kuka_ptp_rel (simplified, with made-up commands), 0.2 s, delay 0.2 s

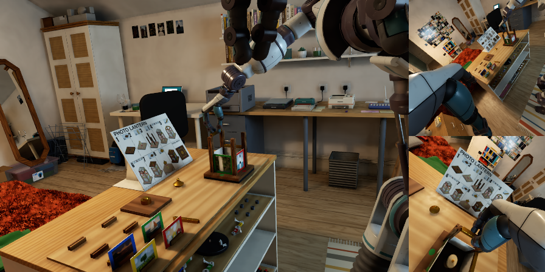R joints 13 103 -36 112 53 -37 64, 495 -636 224, -8 -2 -100, 93 -36 -7, 7, tips 21 45 153, 34 72 155, 9 72 155. L joints 90 127 -56 135 133 -72 -33, 247 454 572, 0 0 -100, -71 70 0, 119, tips 22 14 152, 30 -130 154, 6 -130 154. Torso joints 557. Base. Camera 294 758 568, 17 -95 -25, -98 -16 -8

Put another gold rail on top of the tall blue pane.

R: PTP_REL {A1 0.12, A2 0.09, A3 -0.62, A4 -0.42, A5 0.49, A6 1.55, A7 0.02}
R: GRIP(0.0)
